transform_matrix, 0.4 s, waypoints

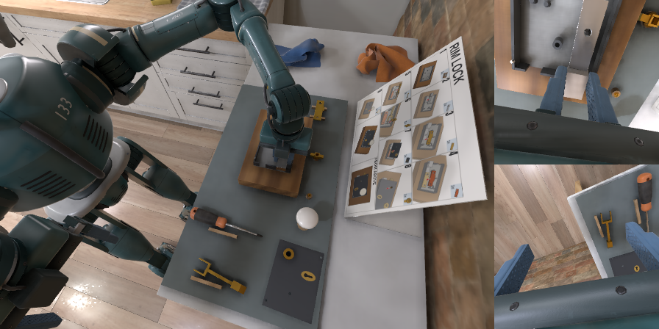R 329 -145 296, 0 1 -100, 0 100 1, 110. L 488 259 103, 0 1 -100, 98 18 0, 24. Base. Camera 577 -42 656, -27 39 -88, 89 44 -7
right matrix: -1.000 -0.001 0.003 0.329 -0.001 1.000 0.009 -0.145 -0.003 0.009 -1.000 0.296; gripper: 0.110
left matrix: -0.178 0.984 0.000 0.488 0.984 0.178 0.010 0.259 0.010 0.002 -1.000 0.103; gripper: 0.024
base: 0.000 0.000 0.000

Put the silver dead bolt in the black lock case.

right matrix: -1.000 0.000 0.000 0.329 0.000 1.000 0.000 -0.145 0.000 0.000 -1.000 0.296
left matrix: -0.184 0.983 -0.001 0.487 0.983 0.184 0.011 0.261 0.011 0.001 -1.000 0.093; gripper: 0.000
base: -0.001 0.000 0.000
